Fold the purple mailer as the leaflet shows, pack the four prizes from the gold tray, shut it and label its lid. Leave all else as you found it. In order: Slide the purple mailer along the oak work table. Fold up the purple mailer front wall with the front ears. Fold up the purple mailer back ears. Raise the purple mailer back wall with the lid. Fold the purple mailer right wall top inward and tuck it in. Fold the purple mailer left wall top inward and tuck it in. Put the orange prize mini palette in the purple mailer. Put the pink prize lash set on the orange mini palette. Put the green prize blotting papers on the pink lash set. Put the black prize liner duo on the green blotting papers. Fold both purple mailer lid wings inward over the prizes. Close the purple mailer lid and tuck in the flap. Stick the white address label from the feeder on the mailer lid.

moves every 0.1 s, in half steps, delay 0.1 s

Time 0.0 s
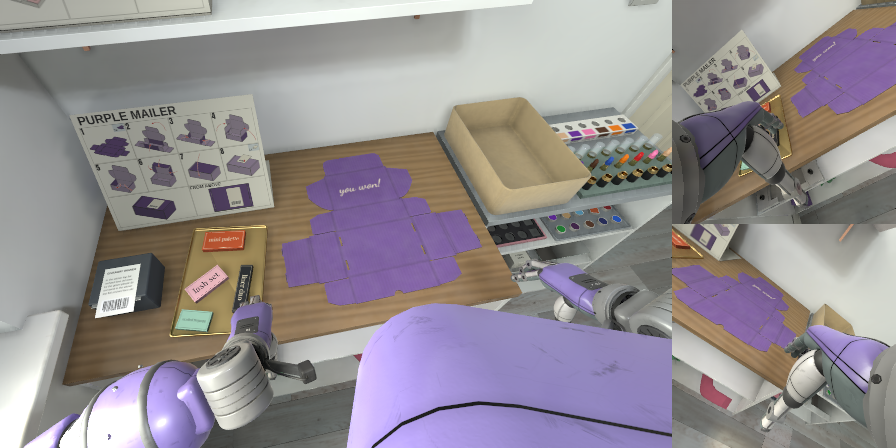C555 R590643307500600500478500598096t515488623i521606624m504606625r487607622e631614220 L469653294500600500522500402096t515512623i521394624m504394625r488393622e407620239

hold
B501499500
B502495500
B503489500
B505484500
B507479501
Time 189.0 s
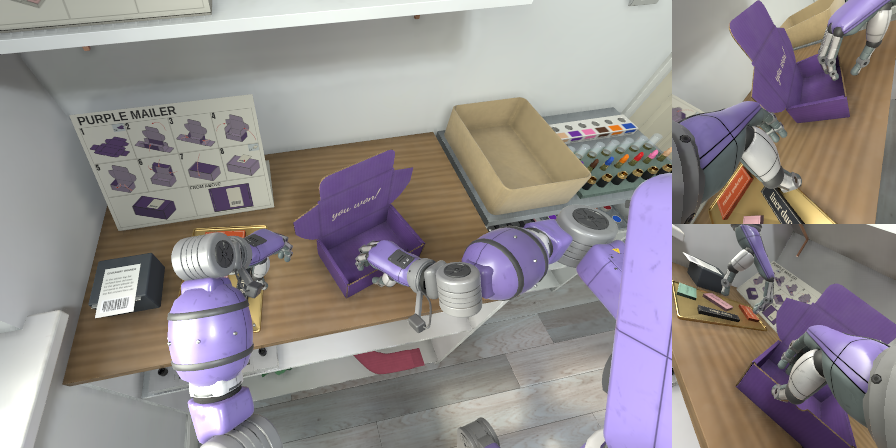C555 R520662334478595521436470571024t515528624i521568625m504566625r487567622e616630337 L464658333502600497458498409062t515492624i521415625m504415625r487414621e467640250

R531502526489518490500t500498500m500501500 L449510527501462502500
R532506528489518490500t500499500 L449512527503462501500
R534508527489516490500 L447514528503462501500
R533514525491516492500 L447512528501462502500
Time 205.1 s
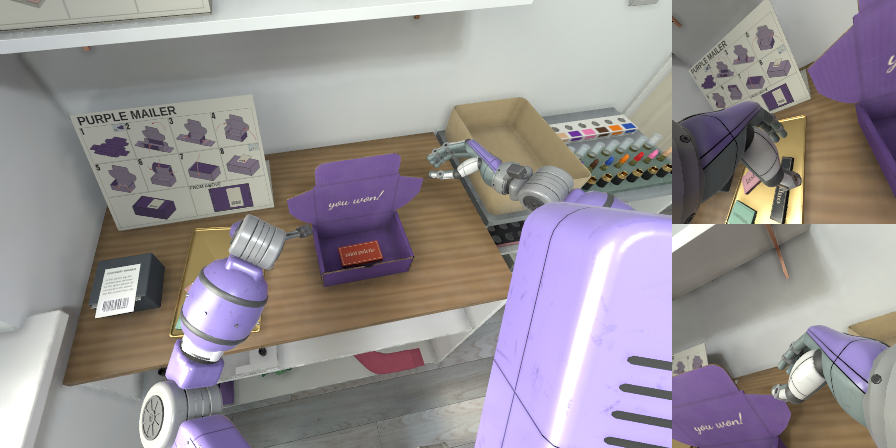C555 R555632383416552517509483598026t515527625i521567626m504568625r487567621e644628298 L454658342500600500556500417061t515491625i521416626m504415625r488415622e438647262

L402522483500482500500
L402522483501482502500
L400524484501482502500
L399524485500482500500
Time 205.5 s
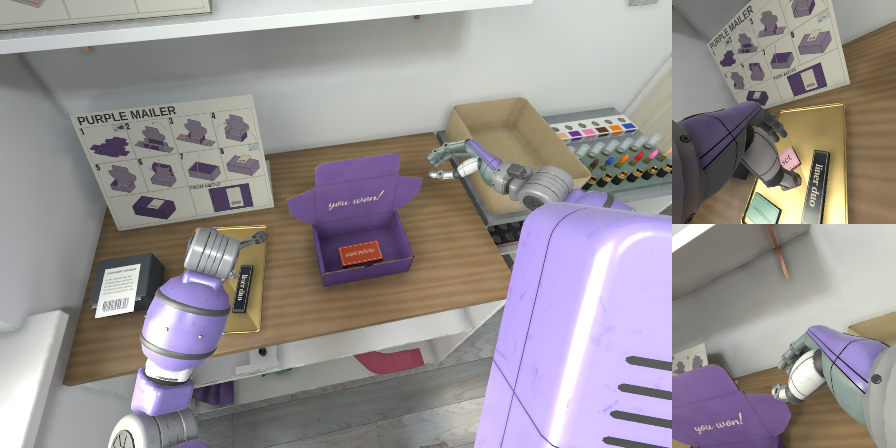C555 R555632383416552517509483598026t515527625i521567626m504568625r487567621e644629298 L432663338500600500566500425061t515491625i521416626m504415625r488415622e432645252

L423518487500488500500
L461508493
L492502498499498503500
L503500501
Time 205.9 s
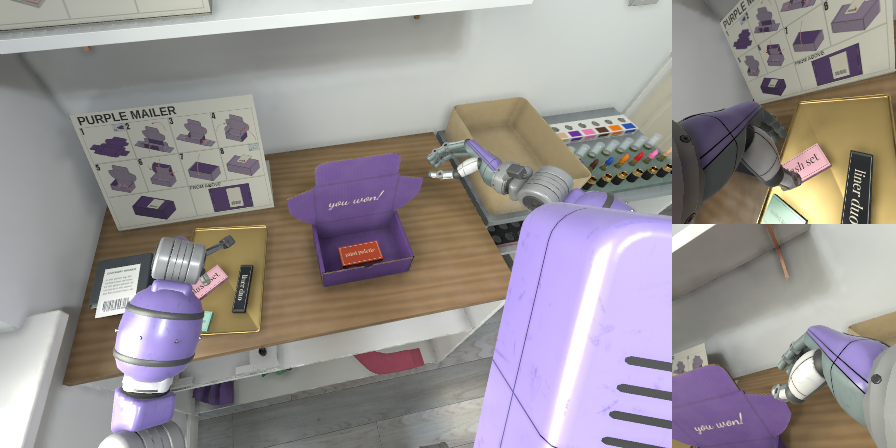C555 R555632383416552517509483598026t515527625i521567626m504568625r487567621e644629298 L422666336500600500571500429061t515491625i521416626m504415625r488415622e430645249

L503500501500500500500
L501520502t500498500m500501500r500501500
L501558502t500494500i500503500m500502500
L501572502t500499500i500500499m500501500
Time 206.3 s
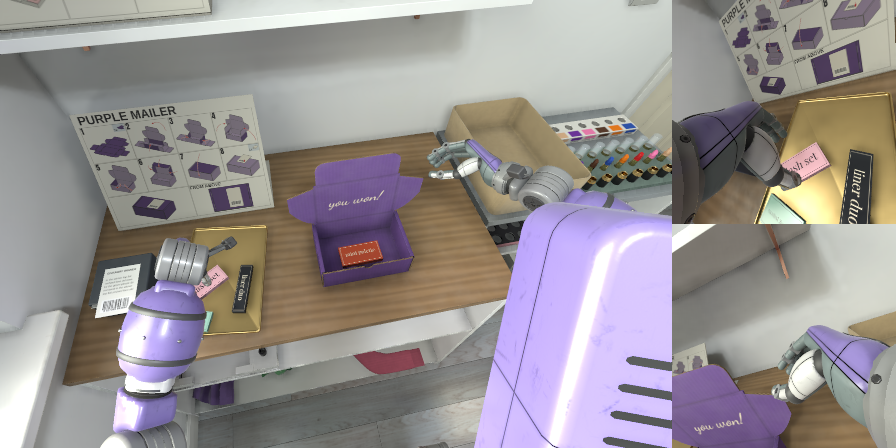C555 R555632383416552517509483598026t515527625i521567626m504568625r487567621e644629298 L422671336500600500571500429058t515489625i521416626m504416625r488416622e431647248

L500556500t500495500i500503500m500502500r500501500
L500538500t500502500i500501500m500501500
L500522500t500501500i500501500
L500512500
